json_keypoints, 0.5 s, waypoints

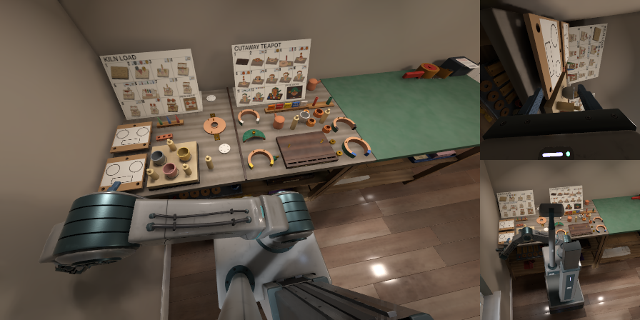R 275 544 910, 95 -20 -25, 25 -1 97, 70. Base. Camera -10 140 1494, 51 -9 -86, -17 -99 0
{"arm": {"points": [161.6, 567.6, 940.5, 263.8, 544.3, 866.7, 286.8, 543.5, 954.1]}, "base": [0.0, 0.0, 0.000]}

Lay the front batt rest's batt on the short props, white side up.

{"arm": {"points": [162.2, 573.1, 921.6, 268.2, 551.2, 852.9, 287.1, 551.4, 941.3]}}
